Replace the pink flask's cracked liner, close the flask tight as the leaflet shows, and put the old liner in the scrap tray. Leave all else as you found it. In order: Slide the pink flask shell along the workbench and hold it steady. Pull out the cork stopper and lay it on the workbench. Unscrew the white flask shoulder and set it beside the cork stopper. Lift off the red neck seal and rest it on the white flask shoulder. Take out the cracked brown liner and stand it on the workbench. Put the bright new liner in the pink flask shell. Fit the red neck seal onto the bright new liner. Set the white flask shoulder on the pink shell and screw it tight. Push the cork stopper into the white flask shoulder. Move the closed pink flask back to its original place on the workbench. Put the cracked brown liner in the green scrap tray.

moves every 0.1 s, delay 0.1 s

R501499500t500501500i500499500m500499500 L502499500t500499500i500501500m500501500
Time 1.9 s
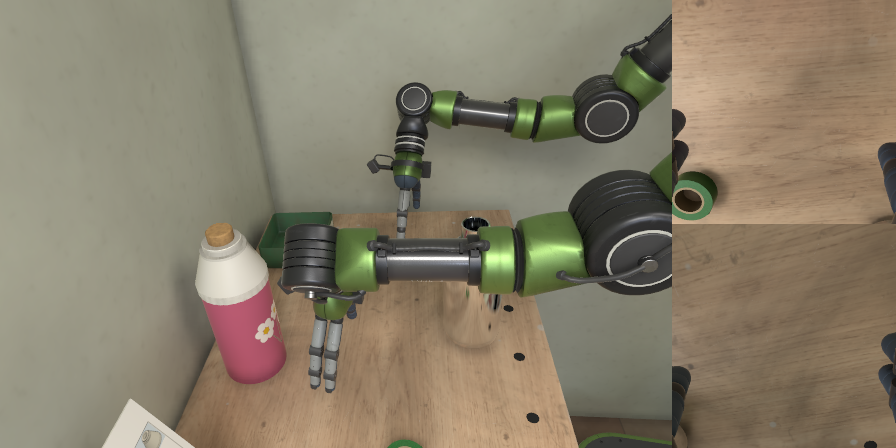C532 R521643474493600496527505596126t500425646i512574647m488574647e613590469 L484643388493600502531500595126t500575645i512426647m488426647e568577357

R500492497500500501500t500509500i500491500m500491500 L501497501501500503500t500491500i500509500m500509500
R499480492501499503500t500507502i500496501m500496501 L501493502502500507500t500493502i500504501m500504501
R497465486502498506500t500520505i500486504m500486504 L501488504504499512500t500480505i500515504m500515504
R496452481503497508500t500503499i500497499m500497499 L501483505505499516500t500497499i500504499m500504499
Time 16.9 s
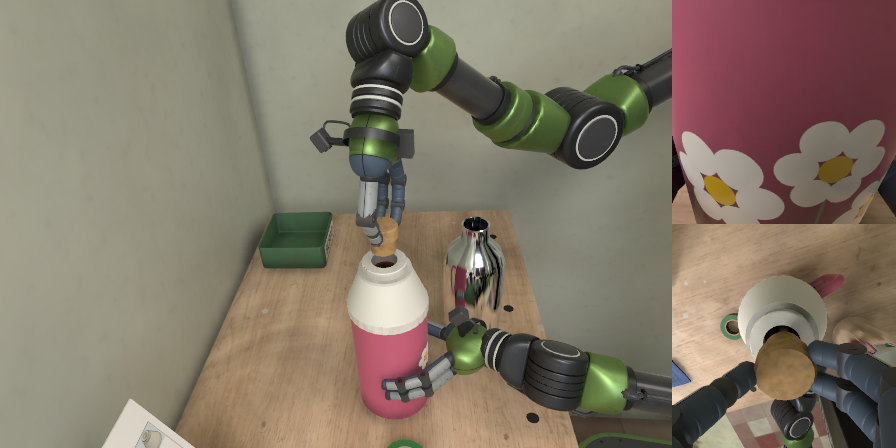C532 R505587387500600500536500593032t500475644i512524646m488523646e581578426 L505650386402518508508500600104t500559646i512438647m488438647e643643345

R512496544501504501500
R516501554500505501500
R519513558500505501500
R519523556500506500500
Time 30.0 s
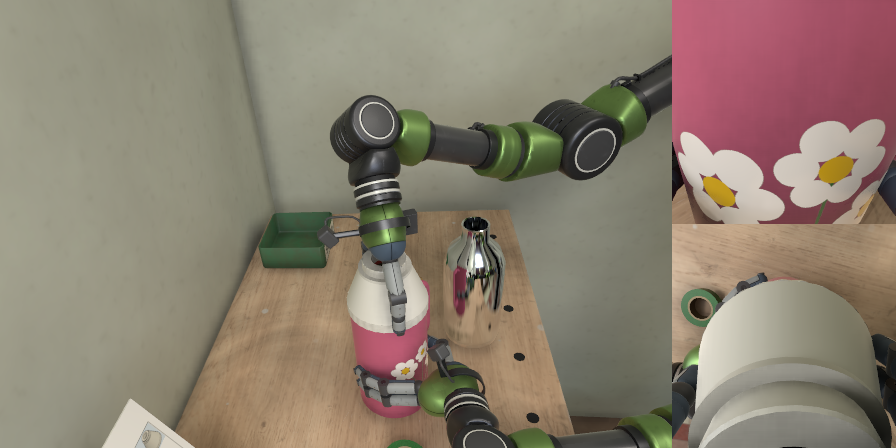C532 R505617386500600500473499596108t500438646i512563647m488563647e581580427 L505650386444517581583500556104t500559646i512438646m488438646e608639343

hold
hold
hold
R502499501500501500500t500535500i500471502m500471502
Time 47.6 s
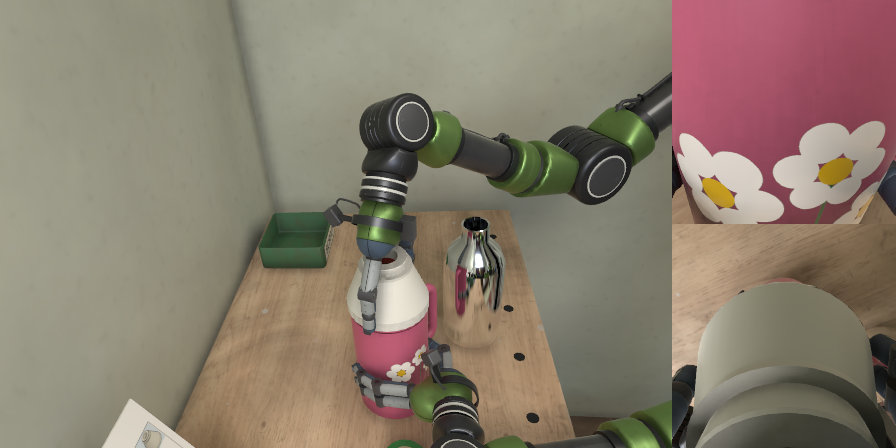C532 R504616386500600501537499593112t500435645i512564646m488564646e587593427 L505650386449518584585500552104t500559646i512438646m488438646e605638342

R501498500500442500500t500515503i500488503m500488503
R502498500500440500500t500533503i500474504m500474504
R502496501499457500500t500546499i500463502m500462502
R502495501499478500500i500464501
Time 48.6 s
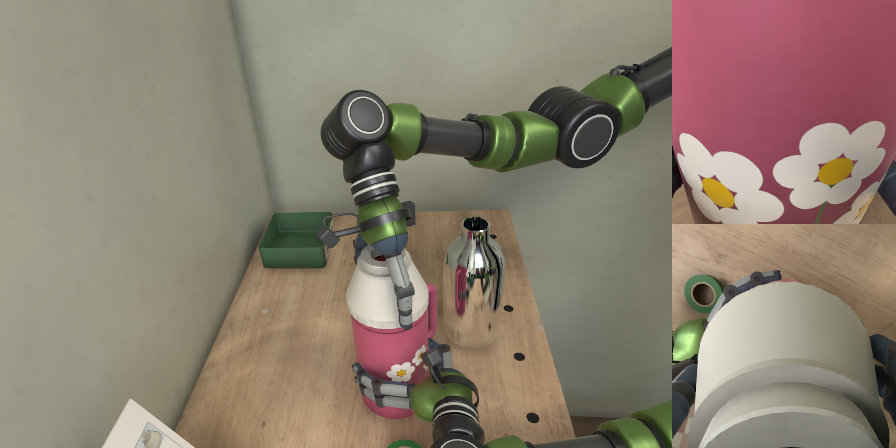C532 R504615386499600500466500594108t500438646i512563647m488563647e580578427 L506650386449518584585500552104t500559646i512438646m488438646e605638342

R502485501500503500500
R502476501500509500500
R502472501500514500500
R502470500500517499500
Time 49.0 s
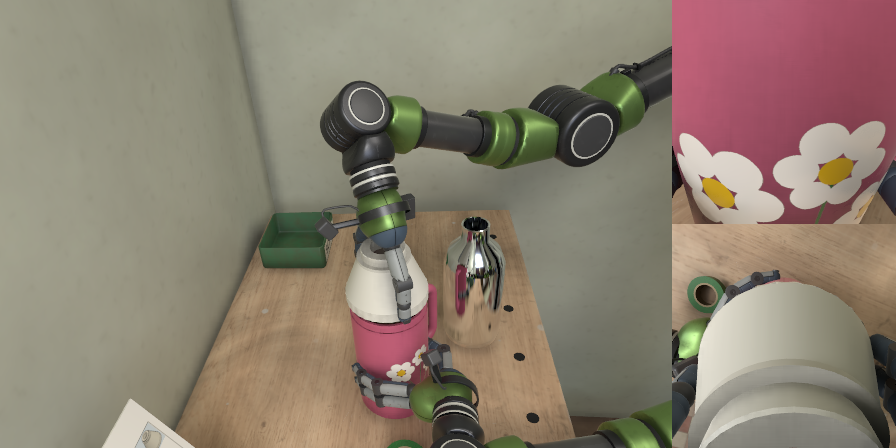C532 R504610386500600500472500596108t500438646i512563647m488564647e580577427 L505650386449518584585500552104t500559646i512438646m488438646e605638342

R501472501500517499500
R500474504500514500500
R498476511500512500500
R493476526500512500500
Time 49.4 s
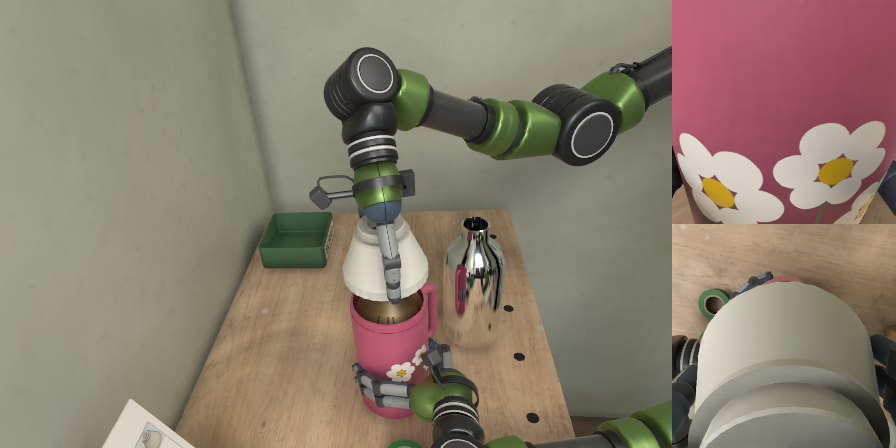C532 R504600386500600500491500600108t500438646i512563647m488564647e580576427 L506650386449518584585500552104t500559646i512438646m488438646e605638342

R489477543500514500500
R485484556500515500500
R485496562500515500500
R487513561500513500500
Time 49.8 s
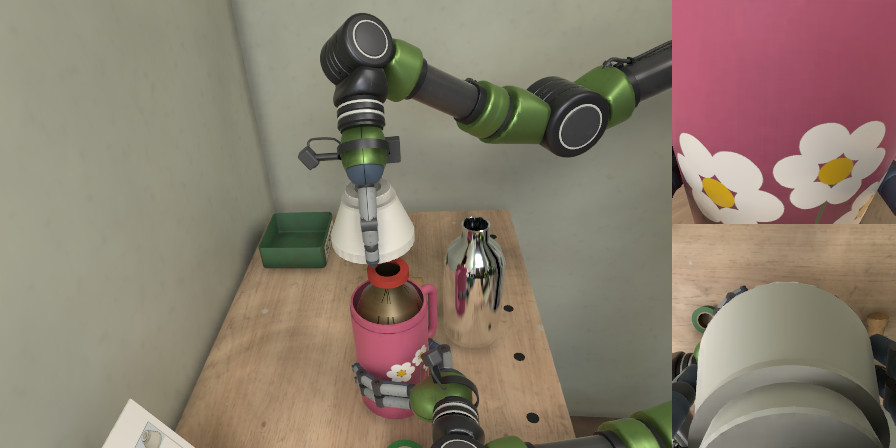C532 R500594401501600500508500600108t500438646i512563647m488564647e577575436 L506650386449518584585500552104t500559646i512438646m488438646e605638342

R490527557500513500500
R494540550500511501500
R497549543500511501500
R500556535500509501500
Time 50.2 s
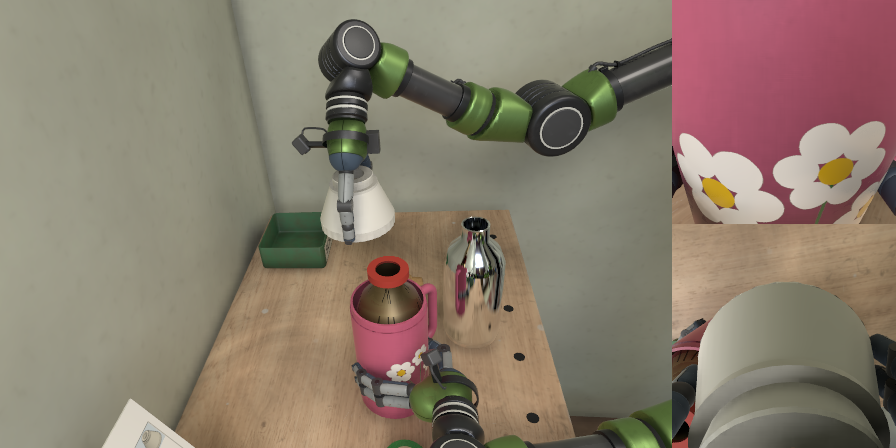C532 R496604420500600500523500597108t500438646i512563647m488564647e579585446 L505650386449518584585500552104t500559646i512438646m488438646e605638342

R502559529501508500500
R504562522501507500500
R505563518500506500500
R506565513500505500500
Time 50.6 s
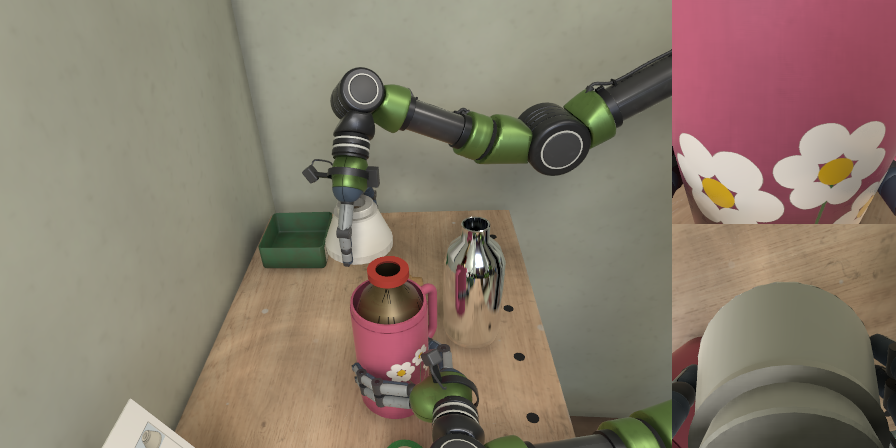C532 R496625430500600500533500594108t500438646i512563647m488564647e585597450 L506650386449518584585500552104t500559646i512438646m488438646e605638342

R506565510
R506565507500502501500
R506562505500501501500
R506553503
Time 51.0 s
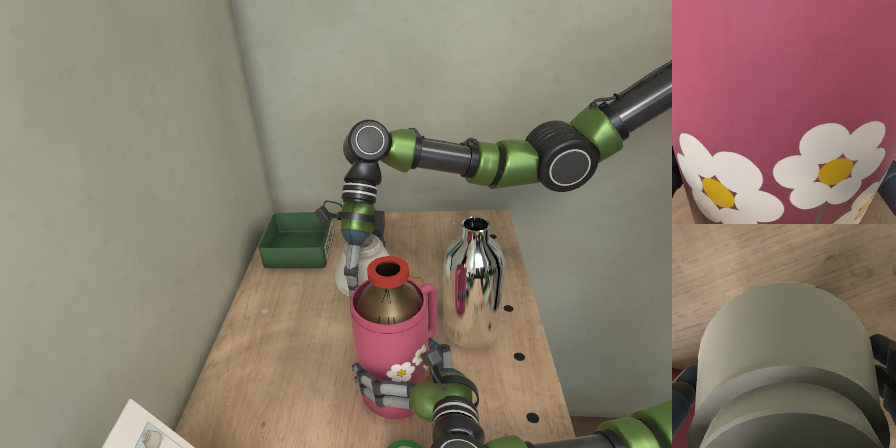C532 R497648433501600500536500593108t500438646i512563647m488564647e590605452 L506650386449518584585500552104t500559646i512438646m488438646e605638342

R504542501
R502528500
R501519500
R501509500
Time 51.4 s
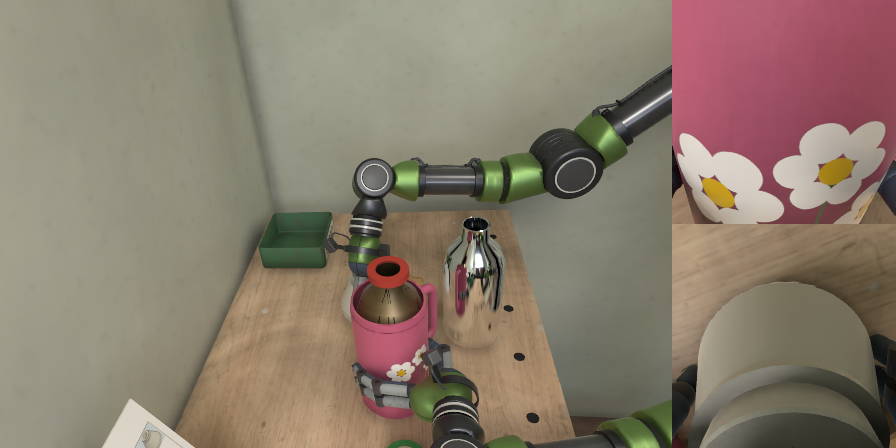C532 R498663434500600500537500593108t500438646i512563647m488564647e591606452 L506650386449518584585500552104t500559646i512438646m488438646e605638342

hold
hold
Rt500535500i500471501m500471501
R502499501t500512502i500490502m500490502
Rt500499500i500501500m500501500
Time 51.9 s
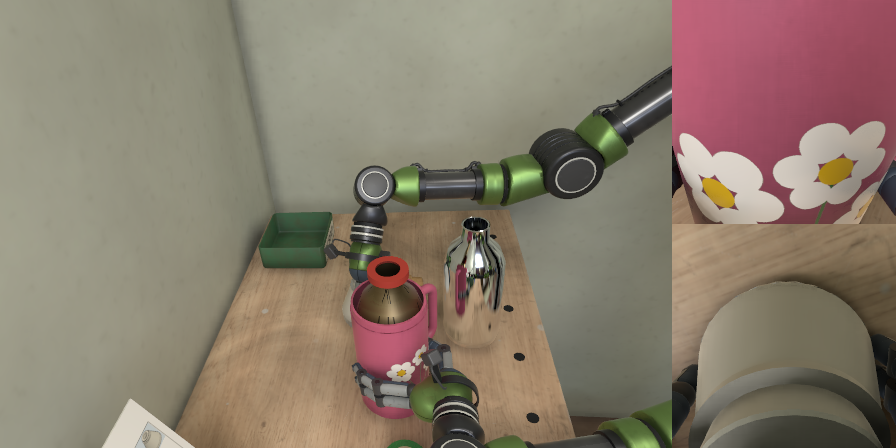C532 R498664434500600501537499593109t500438646i512564647m488564647e591606452 L506650386449518584585500552104t500559646i512438646m488438646e605638342

R502498501t500498500i500502500m500502500
R501488501t500497500i500503500m500503500
R501476500t500497501i500503501m500503501
R501462500500500501500t500491500i500507500m500507500
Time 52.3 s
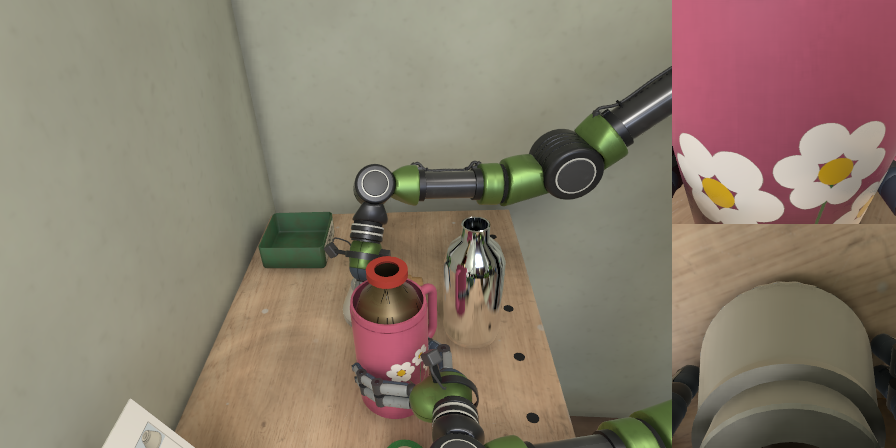C532 R498661434500600500537500593117t500434646i512568647m488568647e591607452 L505650386449518584585500552104t500559646i512438646m488438646e605638342

R502454500501501502500i500505500m500505500
R504445500501501503500
R506440500502501505500
R507437498502501505500
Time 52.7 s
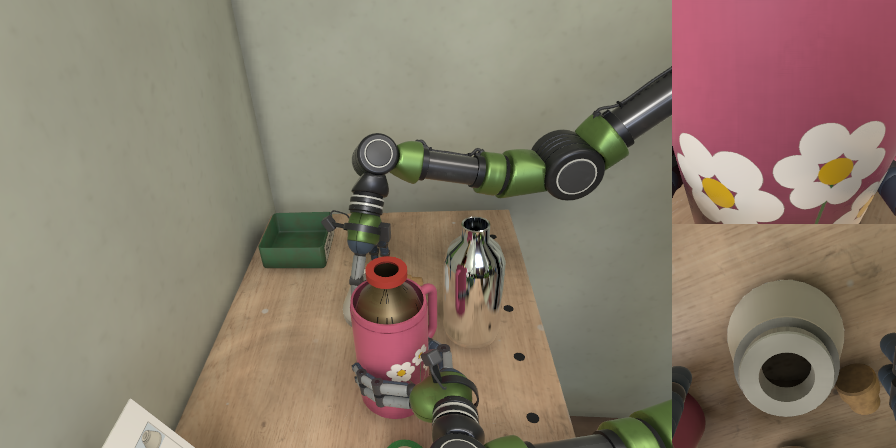C532 R499643433496600501537500593126t500426645i512573647m488573647e592607451 L506650386449518584585500552104t500559646i512438646m488438646e605638342

R507437496502501505500
R507436493502501504500
R507437490
R507438486501500502500
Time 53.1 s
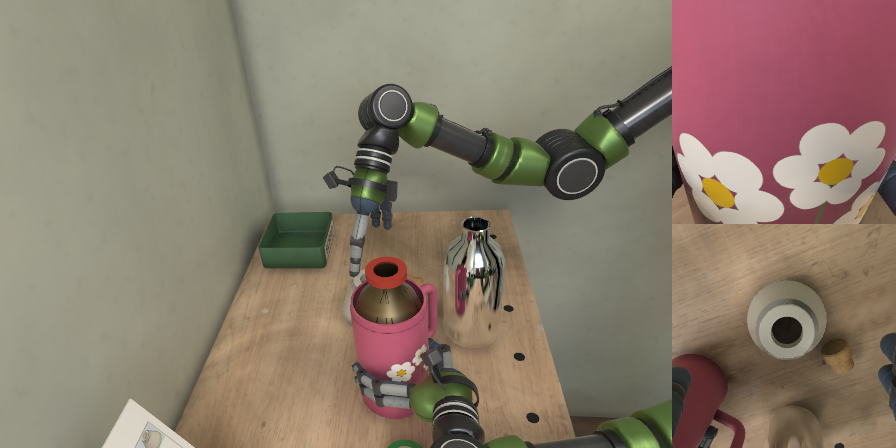C532 R501621431491599504539500592126t500426645i512573647m488573647e590605449 L506650386449518584585500552104t500559646i512438646m488438646e605638342

R507439482
R507442476
R507445470500500499500
R507452462499500498500 Lm500538500
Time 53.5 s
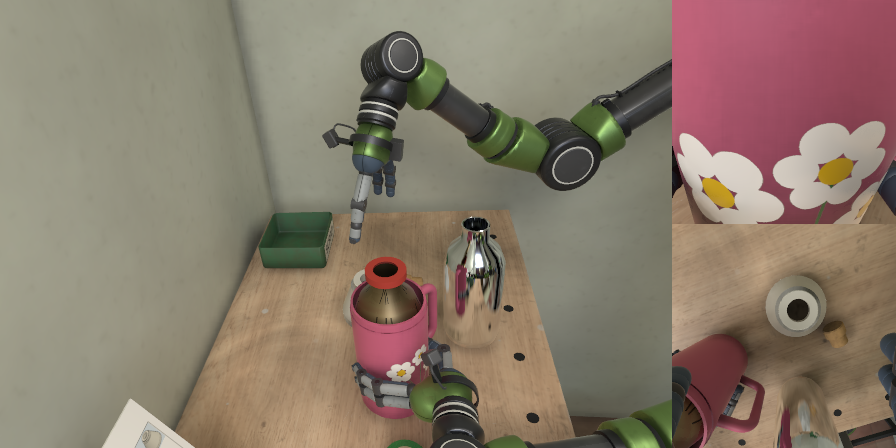C532 R502601423490599504538500592126t500426645i512573647m488573647e585596445 L506650386449518584585500552104t500559646i512438646m488438646e605638342

R506460454499500497500
R505471447498500497500
R504480442498499496500
R503489441498499495500
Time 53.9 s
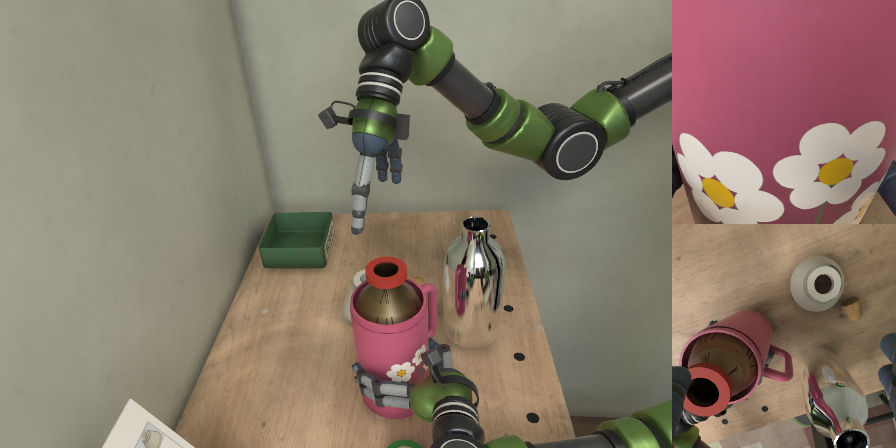C532 R504589406494600503538500592126t500426645i512573647m488573647e581586435 L506650386449518584585500552104t500559646i512438646m488438646e605638342

R502495444498499495500
R502499455498499496500
R502501468498499497500
R502501483
